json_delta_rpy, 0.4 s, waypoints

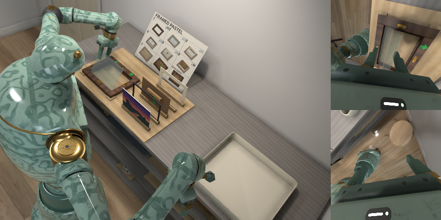R 361 -438 281, 0 1 -100, 1 -100 -1, 110. L 329 475 144, -31 -14 -94, 86 38 -34, 45. Base. Camera 85 -730 1162, 33 56 -76, 92 -36 13

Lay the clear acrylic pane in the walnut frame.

{"right": {"position": {"x": 0.5, "y": 0.0, "z": -0.2}}, "left": {"position": {"x": 69.0, "y": 30.4, "z": -85.7}, "rotation": {"roll": 0.2, "pitch": -0.1, "yaw": -0.5}}, "base": {"forward": 0.0, "left": 0.1, "turn_left": 0.0}}
